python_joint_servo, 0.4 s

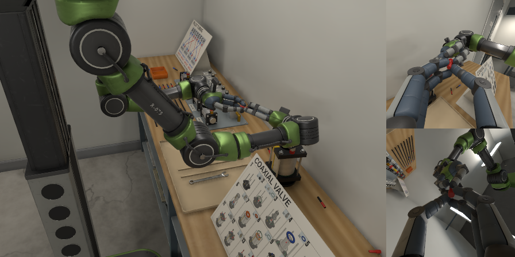R joints 1 29 65 70 -93 -146, 560 -12 1205, -57 82 5, -65 -48 59, 0, tips 0 -9 144, 12 13 147, -12 1 144. L joints 1 -3 101 93 -91 11, 533 12 1197, 64 -77 0, -77 -64 7, 0, tips 0 7 145, 12 -11 147, -12 -4 145. Torso joints 817. Base. Camera 79 -917 1780, 24 80 -55, 96 -28 1
right.servo_j([0.016, 0.504, 1.142, 1.227, -1.629, -2.541])
right.gripper.move(0.000)
right.move_thumb(0.000, -0.009, 0.144)
right.move_index(0.012, 0.013, 0.147)
right.move_middle(-0.012, 0.001, 0.144)
left.servo_j([0.022, -0.054, 1.765, 1.619, -1.591, 0.189])
left.gripper.move(0.000)
left.move_thumb(0.000, 0.007, 0.145)
left.move_index(0.012, -0.011, 0.147)
left.move_middle(-0.012, -0.004, 0.145)
torso.move(0.817)
base.move(0.000, 0.000, 0.000)

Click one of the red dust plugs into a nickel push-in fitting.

right.move_thumb(0.000, -0.002, 0.141)
right.move_index(0.012, 0.002, 0.143)
right.move_middle(-0.012, 0.000, 0.143)
left.gripper.move(0.017)
left.move_thumb(0.000, 0.018, 0.145)
left.move_index(0.012, -0.021, 0.147)
left.move_middle(-0.012, -0.016, 0.146)
